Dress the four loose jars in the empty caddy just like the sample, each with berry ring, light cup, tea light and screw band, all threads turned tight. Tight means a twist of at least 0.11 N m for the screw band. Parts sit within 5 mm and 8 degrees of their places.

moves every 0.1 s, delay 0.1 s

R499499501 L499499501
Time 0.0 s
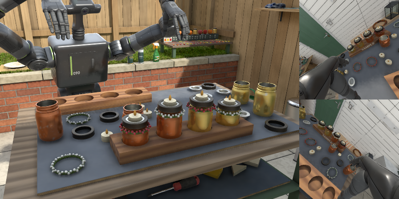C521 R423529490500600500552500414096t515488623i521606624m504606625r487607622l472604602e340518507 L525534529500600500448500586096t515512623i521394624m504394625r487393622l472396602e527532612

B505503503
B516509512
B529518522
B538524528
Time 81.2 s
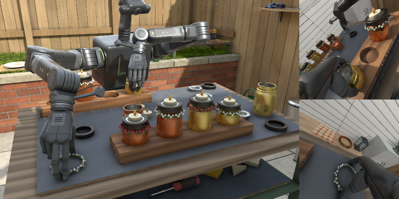C521 R447602398500600498505498400096t515488623i524606624m506607625r490540566l478539559e400551488 L485588523499600500508500600070t515494625i521408626m504409625r488415622l473413610e563537574

R500496502 Lt500501500i500499500m500499500r500499500
Ri500494500m500495500 Lt500501500i500498500r500498500l500498500
Rt500498500i500499500m500495500 Lt500501500i500498500m500498500r500497500l500497499
Rm500495500 Lt500501500i500498500m500497500r500497500
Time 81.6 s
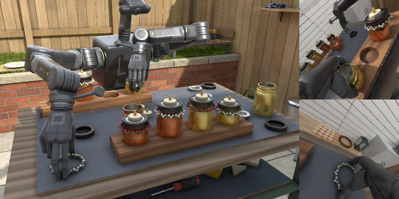C521 R447602398500600499505499400092t515494624i524601625m506602625r490540566l478539559e400551488 L485588523499600500508500600074t515497625i521407625m504408625r488414622l473412609e563538574

Rm500495500 Lt500506500i500495500m500494500r500493500l500494498
Rm500495500 L500492501t500511499i500494500m500491500r500486500l500490496
Rm500495500 L500484501t500509500m500494500r500488500l499491496
Rt500503501i500498501m500499500 L500474502i500498500
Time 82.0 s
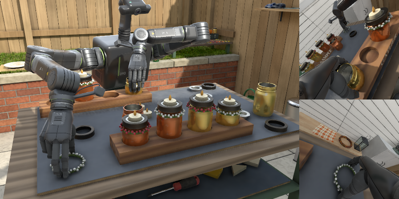C521 R447602398500600499505499400092t515491624i524601625m506596625r490540566l478539559e400551488 L485588523499600501508500600086t515503624i521401625m504402625r488405622l473405607e563537574

Rt500507502i500497501r500500498l501500499 L500467502e497485506
Rr500500497l501501498 L502459502e497480510
R500497501t500505501i500498500m500497500l501500497 L506457504
R500493502t500503501r500500497 L522468511500499500500
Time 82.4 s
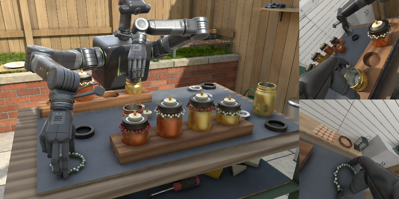C521 R447602398500600499505499400090t515493625i524599626m506597625r490541565l479539558e400551488 L485575523499600500508500600094t515508624i521399625m504399625r488399622l473403606e562531577

R502486503r500500497l500500498 L538482517499497500500
R505481514 L549501522499496500500
R509479527 L551513524500496500500
R511480539 L550519524500496500500e535519540
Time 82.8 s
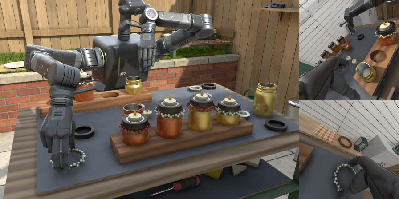C521 R448598400500600499505499400090t515493624i524599626m506596625r490540561l479539555e399550489 L498567529499600499505501600093t515508624i521399625m504399625r488398622l473403606e572531588

R513482547 L549520523500496499500e532521542
R515483553500499500500 L550520523500496499500e530526544
R516485553 L550520523500496499500e527528547
R516485553 L550519523500496500500e522526552
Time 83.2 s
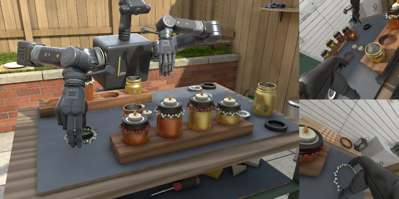C521 R453590418500600498505498400090t515493625i524599626m506596625r490540561l479540555e389547493 L519576538499600499499501600093t515508624i521399625m504399625r488398622l473403606e586541606

R516486555 L551520523500496500500
R516486554501499500500 L550519523500496499500
R516486554e498490505 L550520523500496499500
R517486554 L547518521500497499500
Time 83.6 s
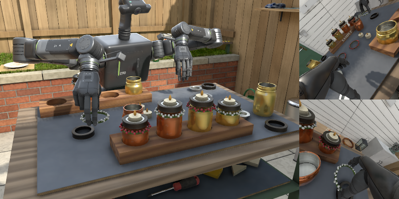C521 R459585439500600497506497400090t515493625i524599626m506596625r490540561l479540555e385545496 L540584547499600499493501600093t515508624i521399625m504399625r488398622l473403606e593552628

R517486555 L543517519500497500500
R517486554 L532512514
R516486553501499500500 L519507509500498499500
R516487553e514479502 L508502504500499499500
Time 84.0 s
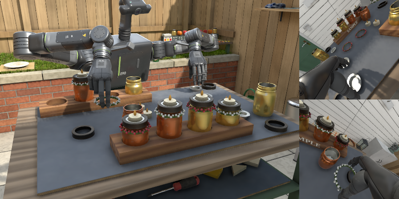C521 R466579461500600497506497400090t515493625i524599626m506596625r490540561l479540555e386540498 L557591555499600498489501599093t515508624i521399625m504399625r488398622l472402606e593561647

R516487554e517475503 L502500502
R516486554e520473504
R516486555e524473505
R516487554501499500500e526472507
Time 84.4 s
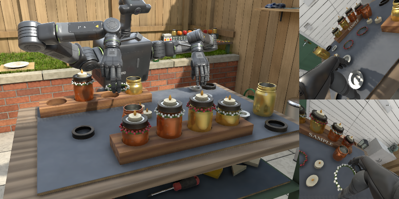C521 R473574483500600497507497400090t515493625i524599626m506596625r490540561l479540555e392531499 L559592556500600499488501599093t515508624i521399625m504399625r488398622l472402606e593561649

R517488554e529470509
R517489554e532469511
R516493554e534470513 Ll500497499
R515499550501499501500e534473514
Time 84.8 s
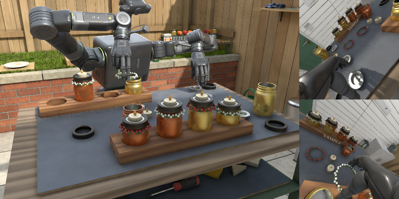C521 R479569505500600497508497400090t515493625i524599626m506596625r490540561l479540555e403519503 L559592556500600499488501599093t515508624i521399625m504399625r488398622l472402606e593561649

R513505544
R508509529
R503510514
R500507505
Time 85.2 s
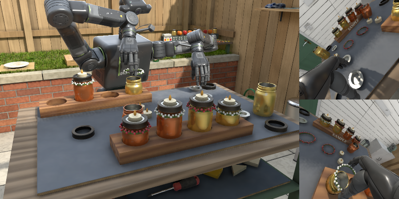C521 R485571522499600497508497400090t515493625i524599626m506596625r490540561l479540555e416509508 L560592556500600499488501599093t515508624i521399625m504399625r488398622l472399604e593561649

R499502501501500499500
hold
hold
hold
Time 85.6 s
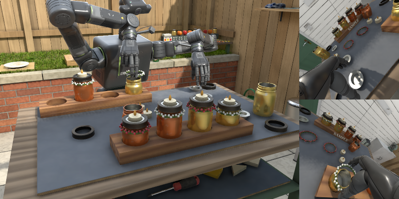C521 R485573523500600498508498400089t515493625i524599626m506596625r490540561l479540555e417510508 L559592556500600499488501599093t515508624i521399625m504399625r488398622l472399604e593561649

hold
R498500500 L498499500
R498501499 L498499499
hold
hold
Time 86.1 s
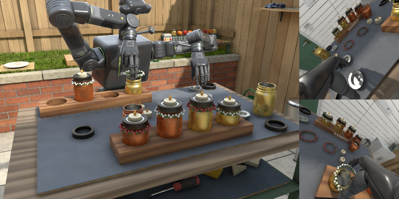C521 R485573523500600498508498400089t515493625i524599626m506596625r490540561l479540555e417510507 L559592556500600499488502599093t515508624i521399625m504399625r488398622l472399604e593561649

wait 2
Lt500501500i500499500r500505500
Lt500502499i501497499m501498500r500526497l501514505
Lt500504499i502496499m502496500r501551478l505545500
Li502496499m502495500r502552454l507560475
